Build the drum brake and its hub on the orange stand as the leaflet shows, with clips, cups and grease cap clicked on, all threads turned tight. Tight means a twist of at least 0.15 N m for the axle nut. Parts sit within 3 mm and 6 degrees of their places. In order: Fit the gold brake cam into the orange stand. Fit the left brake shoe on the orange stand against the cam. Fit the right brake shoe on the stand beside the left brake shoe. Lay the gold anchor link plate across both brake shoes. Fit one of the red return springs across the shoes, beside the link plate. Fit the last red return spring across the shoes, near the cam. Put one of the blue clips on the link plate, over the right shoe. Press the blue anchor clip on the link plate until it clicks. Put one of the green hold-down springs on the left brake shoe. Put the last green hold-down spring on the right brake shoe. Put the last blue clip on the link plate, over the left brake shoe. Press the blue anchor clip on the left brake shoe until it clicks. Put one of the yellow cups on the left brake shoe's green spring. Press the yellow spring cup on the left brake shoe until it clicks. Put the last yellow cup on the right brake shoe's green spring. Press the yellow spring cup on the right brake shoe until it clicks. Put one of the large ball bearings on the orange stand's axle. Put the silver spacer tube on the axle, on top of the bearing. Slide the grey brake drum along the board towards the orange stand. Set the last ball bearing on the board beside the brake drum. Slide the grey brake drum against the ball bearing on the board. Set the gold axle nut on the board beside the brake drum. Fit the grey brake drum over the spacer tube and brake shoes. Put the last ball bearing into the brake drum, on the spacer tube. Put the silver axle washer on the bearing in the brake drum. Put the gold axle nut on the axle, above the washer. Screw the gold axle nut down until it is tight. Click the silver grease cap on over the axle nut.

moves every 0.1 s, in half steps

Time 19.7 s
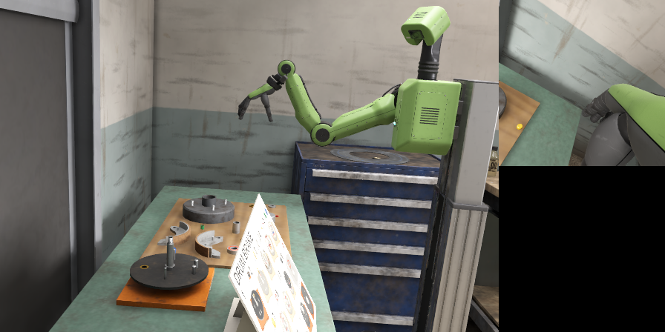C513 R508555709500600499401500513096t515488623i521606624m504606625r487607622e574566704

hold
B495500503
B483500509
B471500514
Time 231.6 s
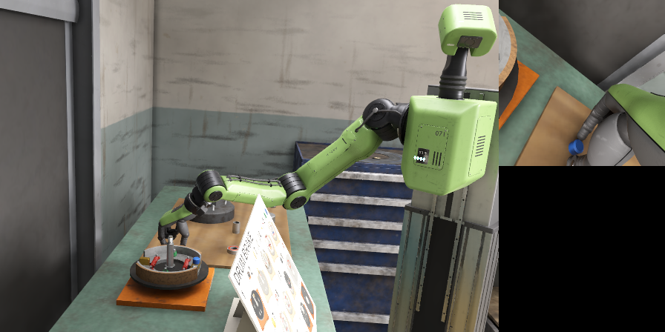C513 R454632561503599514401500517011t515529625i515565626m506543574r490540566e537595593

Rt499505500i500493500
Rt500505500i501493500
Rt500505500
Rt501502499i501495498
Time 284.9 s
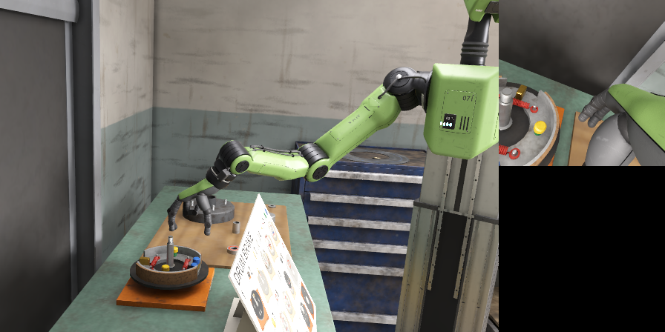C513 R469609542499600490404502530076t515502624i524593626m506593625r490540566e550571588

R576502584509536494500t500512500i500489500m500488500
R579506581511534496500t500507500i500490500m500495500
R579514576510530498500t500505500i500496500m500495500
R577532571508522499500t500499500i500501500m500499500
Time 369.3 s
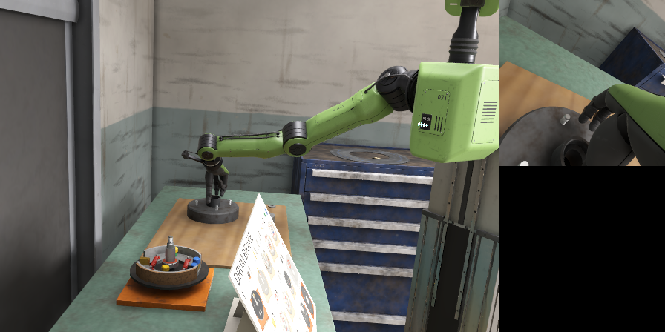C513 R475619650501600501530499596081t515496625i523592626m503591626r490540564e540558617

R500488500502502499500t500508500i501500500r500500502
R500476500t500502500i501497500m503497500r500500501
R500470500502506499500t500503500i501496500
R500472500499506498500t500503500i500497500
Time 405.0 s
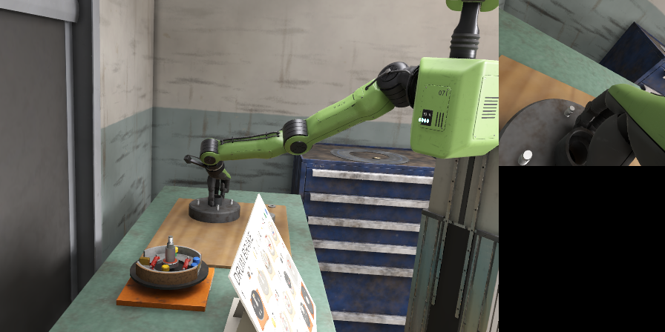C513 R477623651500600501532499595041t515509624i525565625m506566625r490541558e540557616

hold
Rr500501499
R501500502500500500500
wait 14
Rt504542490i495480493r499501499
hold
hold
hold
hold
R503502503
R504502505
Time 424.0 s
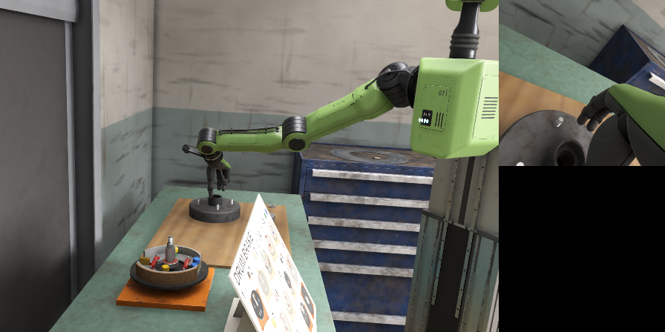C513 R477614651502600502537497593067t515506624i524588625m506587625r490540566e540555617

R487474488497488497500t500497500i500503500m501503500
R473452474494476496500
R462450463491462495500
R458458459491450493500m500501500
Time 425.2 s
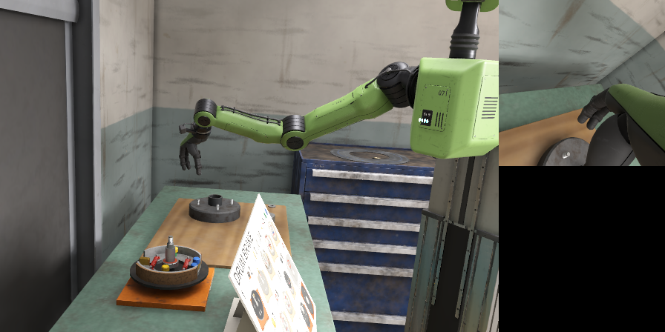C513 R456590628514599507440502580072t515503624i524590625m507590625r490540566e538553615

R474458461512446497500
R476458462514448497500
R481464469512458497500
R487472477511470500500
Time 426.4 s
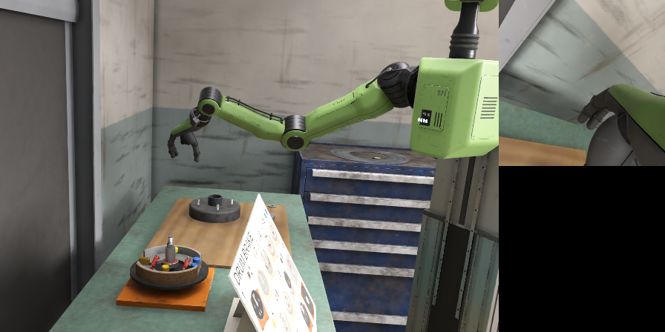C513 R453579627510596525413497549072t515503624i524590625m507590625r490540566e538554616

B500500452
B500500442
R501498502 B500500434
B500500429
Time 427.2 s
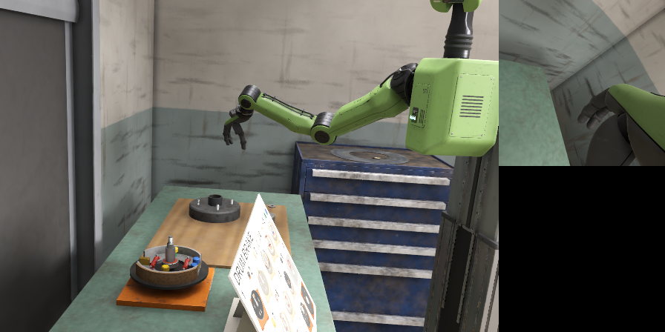C513 R494579696519596519439497579072t515503624i524590625m507590625r490540566e568553651

R499498498501500502500 B500500448
R499498496 B500500459
R499500496500500500500 B500500472
B500500487
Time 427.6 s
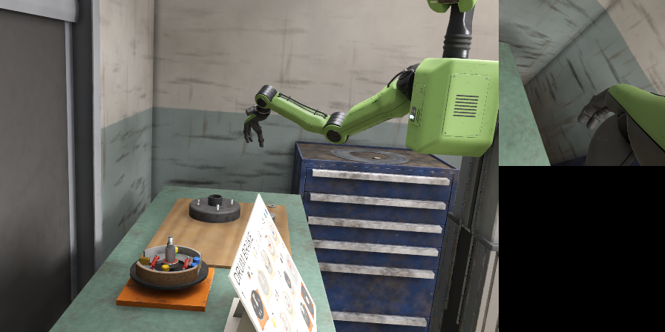C513 R509579711520596517448496585072t515503624i524590625m507590625r490540566e580554660

R499500496 B497500504
B491500522
R500498496 B483499540
R502496495 B477499553
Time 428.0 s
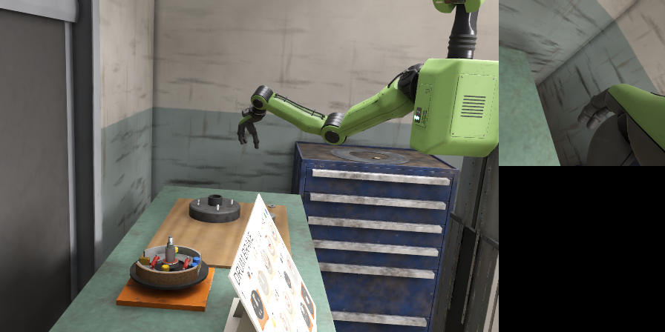C513 R502579700519597518441496581072t515503624i524590625m507590625r490540566e578554656

B474499560
R502498499500500500500 B473498561
B476499557
B481499543
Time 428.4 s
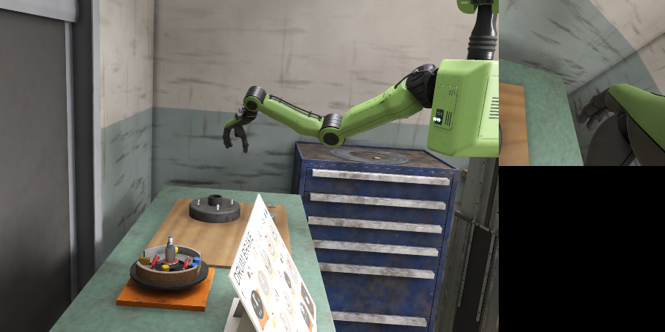C513 R491579674515597521428496570072t515503624i524590625m507590625r490540566e573554644

B488500527
hold
R499502503
hold
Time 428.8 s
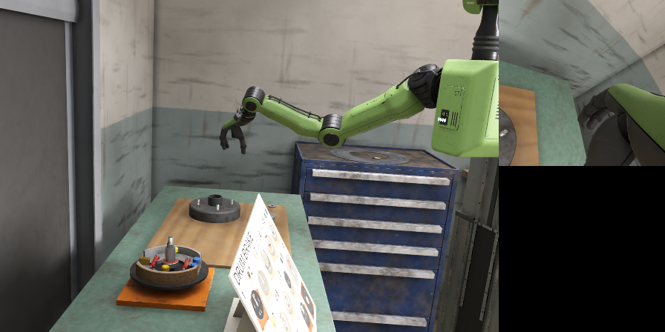C513 R490579669515596522426496567072t515503624i524590625m507590625r490540566e572554641

hold
hold
hold
R500504500
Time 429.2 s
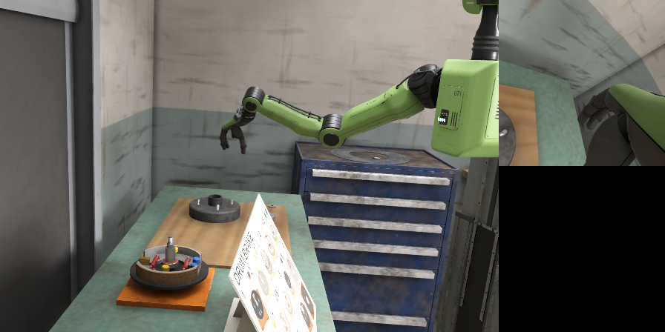C513 R490579669515597522426496567072t515503624i524590625m507590625r490540566e572554641

R500514500e500514500
R500528500e500530500
R500538500e500540500
R500546500e502544499
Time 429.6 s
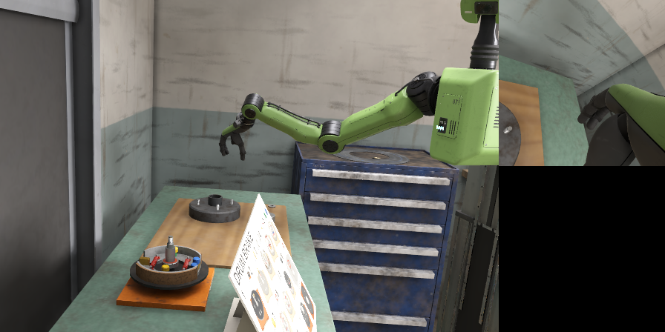C513 R490586670515597522426496567072t515503624i524590625m507590625r490540566e572559641

R500552500e502546499
R502548499e502544499
R502542499e500540500
R500536500e500538500
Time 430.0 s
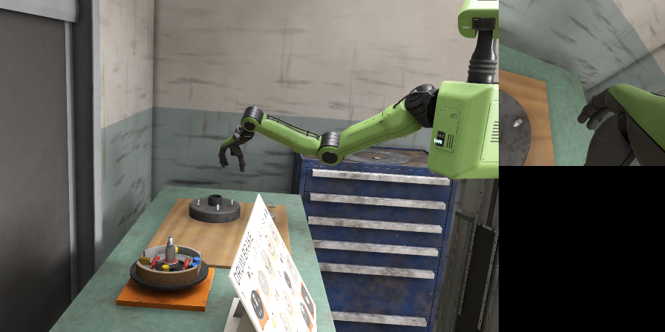C513 R490596670515596522426496567072t515503624i524590625m507590625r490540566e573569641

R499538498e500540500
R499540498e500540500
R500540500e500540500
R500538500e500540500
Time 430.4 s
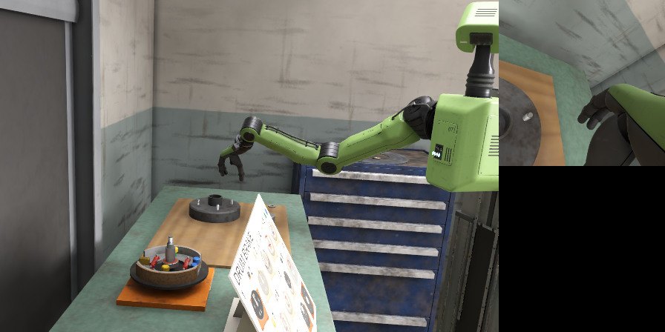C513 R490605669515597522426496567072t515503624i524590625m507590625r490540566e572577641

R500540500e500542500
R502542499e500542500
R502538499e500540500
R500536500e500538500
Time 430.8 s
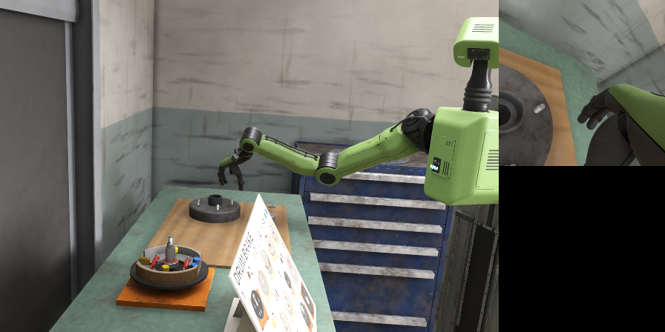C513 R490613669515596522426496567072t515503624i524590625m507590625r490540566e573586641

R500532500e498536501
R500522500e496532501
R500510500
hold
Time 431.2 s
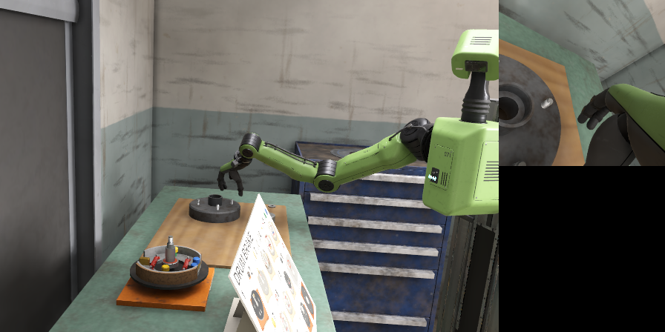C513 R490618669515596522426496567072t515503624i524590625m507590625r490540566e572593641

hold
hold
hold
R491486488506484498500
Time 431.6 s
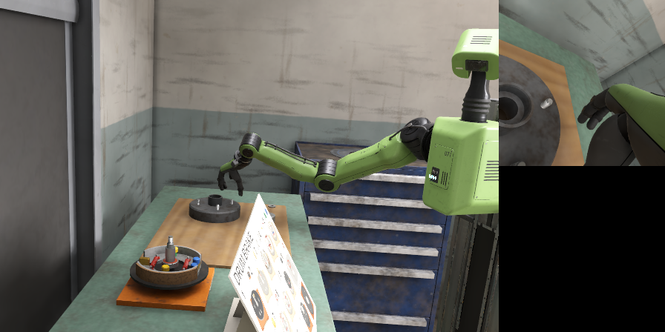C513 R490618669515596522425496566072t515503624i524590625m507590625r490540566e572593641

R483468479514466497500
R479458474520456496500
R476456473524452495500
R476456471526452496500
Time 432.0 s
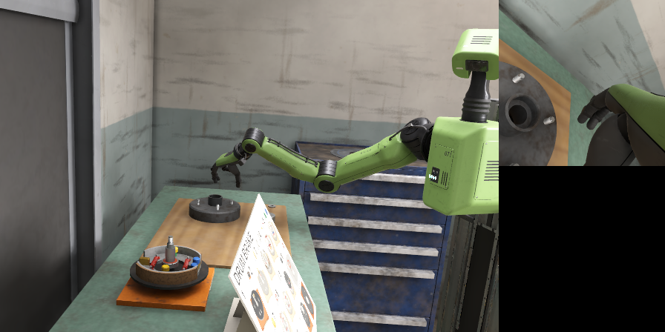C513 R484608665507591541408491537072t515503624i524590625m507590625r490540566e572593640

R476458471529452497500
R477460470532454498500
R480462471533456498500
R482466471534458499500
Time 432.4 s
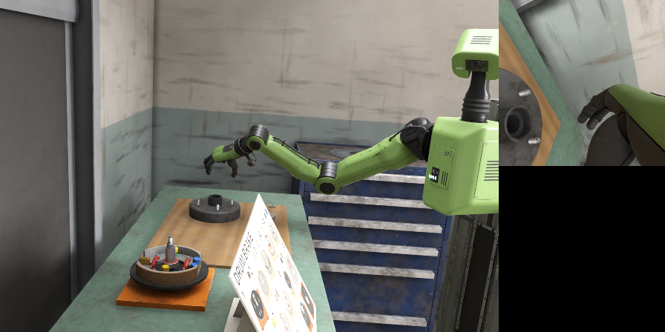C513 R479599659491578562401488501072t515503624i524590625m507590625r490540566e572595639

R482470471537458501500
R484476470539460500500
R486484469539460502500
R487498467538460504500
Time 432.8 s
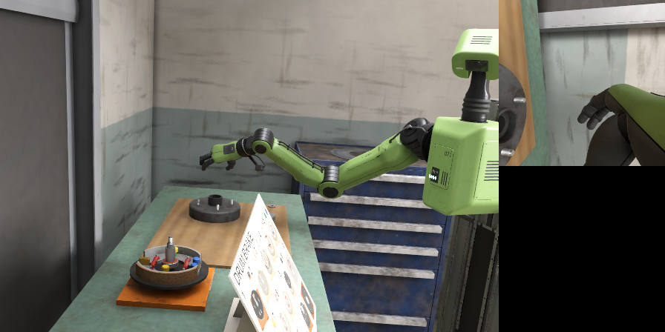C513 R475594654472560575405491471072t515503624i524590625m507590625r490540566e575598640

R489516468538462504500
R497552471534464504500
R505582474527466504500
R510584483514474503500
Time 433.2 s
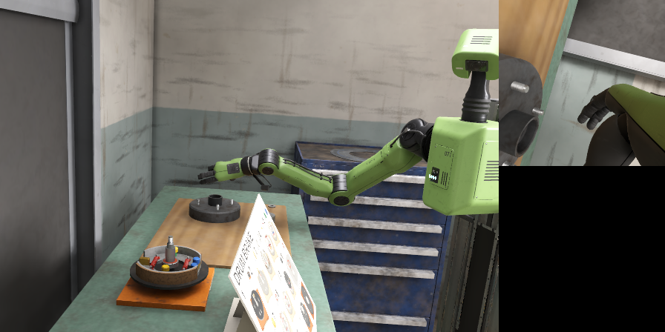C513 R474605647447538576418500443072t515503624i524590625m507590625r490540566e585605642

R512568493504486500500
R507540497500494500500
hold
R499502498500500500500
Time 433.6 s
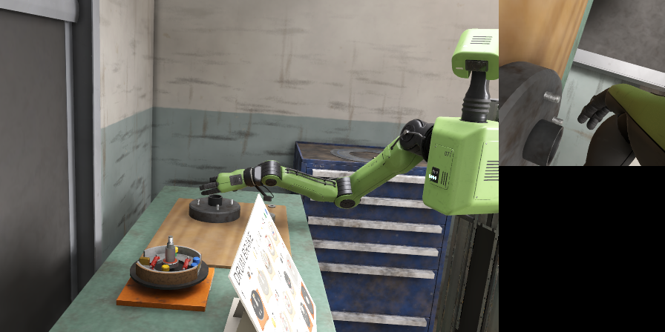C513 R475612647443538573421500439072t515503624i524590625m507590625r490540566e590607644

hold
R502504499
R502522499500496500500
R502538499500494500500
R503538501500494500500
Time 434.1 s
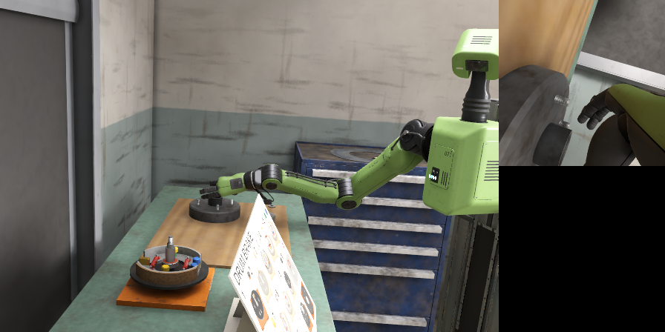C513 R475615647442537573422500438072t515503624i524590625m507590625r490540566e591609644

R503532501500496500500
R502522499500496500500
R501516497
R499510498
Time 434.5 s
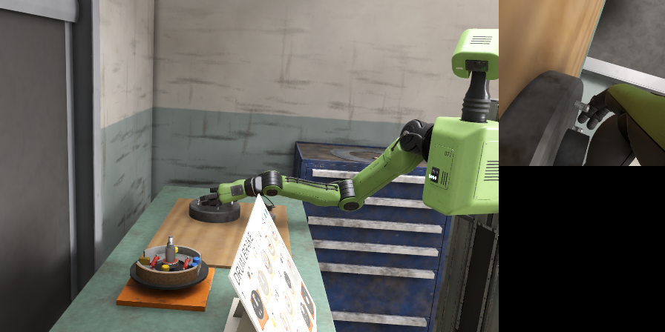C513 R475622647440537570424500435072t515503624i524590625m507590625r490540566e593610644

R500504500
hold
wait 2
Rt500506500i500496500m500496500
Rt500507500i500495500m500495500
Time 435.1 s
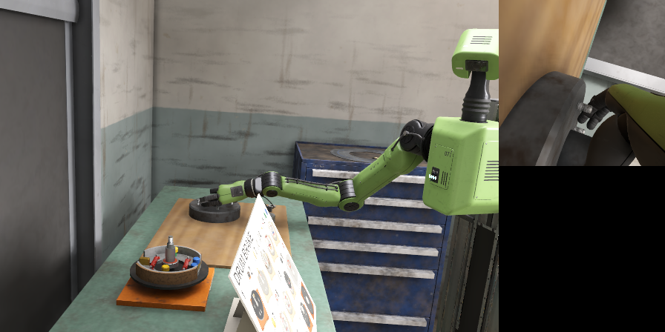C513 R475622647440538570424500435070t515504624i524590625m507589625r490540566e593610644

Rt500506500i500495500m500495500
Rt500501500i500495500m500495500
Ri500495500m500495500
Ri500495500m500495500
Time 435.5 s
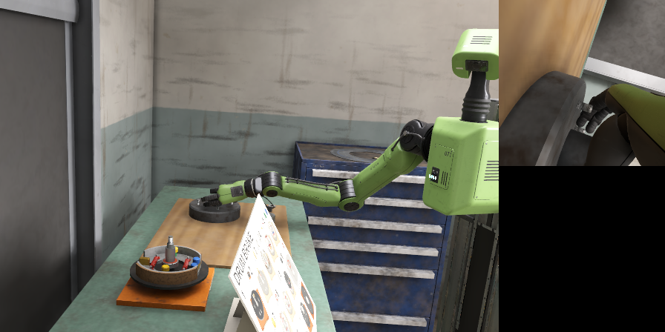C513 R475622647440538570424500435061t515507624i524583625m507583625r490540566e593610644

Ri500495500m500495500
Ri500495500m500495500
Ri500495500m500495500
Ri500495500m500495500
